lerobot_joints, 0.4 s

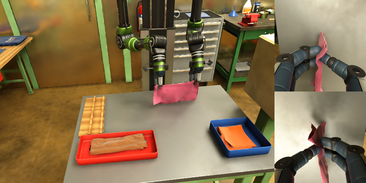R joints -35 -5 114 -18 -75 -153, 426 -20 979, -3 0 -100, -99 -12 3, 0, tips 0 -6 142, 12 8 145, -12 8 144. L joints -11 -19 127 -13 -72 -159, 391 180 980, -3 -1 -100, 99 16 -3, 0, tips 0 5 141, 12 -7 144, -12 -6 144. Torso joints 762. Base. Camera 1372 -87 1560, -84 -5 -54, -3 100 -4
{"right_j1.pos": -34.6, "right_j2.pos": -4.8, "right_j3.pos": 114.1, "right_j4.pos": -17.6, "right_j5.pos": -75.1, "right_j6.pos": -152.8, "right_grip.pos": 0, "right_thumb_x.pos": 0.0, "right_thumb_y.pos": -5.8, "right_thumb_z.pos": 141.7, "right_index_x.pos": 11.5, "right_index_y.pos": 7.6, "right_index_z.pos": 144.8, "right_middle_x.pos": -11.5, "right_middle_y.pos": 7.9, "right_middle_z.pos": 144.4, "left_j1.pos": -11.4, "left_j2.pos": -18.8, "left_j3.pos": 126.6, "left_j4.pos": -13.0, "left_j5.pos": -71.9, "left_j6.pos": -159.5, "left_grip.pos": 0, "left_thumb_x.pos": 0.0, "left_thumb_y.pos": 4.9, "left_thumb_z.pos": 141.3, "left_index_x.pos": 11.5, "left_index_y.pos": -6.9, "left_index_z.pos": 144.1, "left_middle_x.pos": -11.5, "left_middle_y.pos": -6.4, "left_middle_z.pos": 144.2, "t1.pos": 762.2, "forward.pos": 0.0, "left.pos": 0.0, "turn_left.pos": 0.0}

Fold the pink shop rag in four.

{"right_j1.pos": -36.2, "right_j2.pos": -4.7, "right_j3.pos": 120.8, "right_j4.pos": -19.0, "right_j5.pos": -83.1, "right_j6.pos": -151.3, "right_grip.pos": 0, "right_thumb_x.pos": 0.0, "right_thumb_y.pos": 8.8, "right_thumb_z.pos": 134.1, "right_index_x.pos": 11.5, "right_index_y.pos": -5.2, "right_index_z.pos": 139.3, "right_middle_x.pos": -11.5, "right_middle_y.pos": -5.0, "right_middle_z.pos": 138.4, "left_j1.pos": -10.4, "left_j2.pos": -17.0, "left_j3.pos": 131.9, "left_j4.pos": -10.8, "left_j5.pos": -78.5, "left_j6.pos": -163.8, "left_grip.pos": 0, "left_thumb_x.pos": 0.0, "left_thumb_y.pos": -8.1, "left_thumb_z.pos": 134.2, "left_index_x.pos": 11.5, "left_index_y.pos": 4.5, "left_index_z.pos": 138.7, "left_middle_x.pos": -11.5, "left_middle_y.pos": 5.7, "left_middle_z.pos": 138.2, "t1.pos": 762.2, "forward.pos": 0.2, "left.pos": -0.1, "turn_left.pos": 0.0}
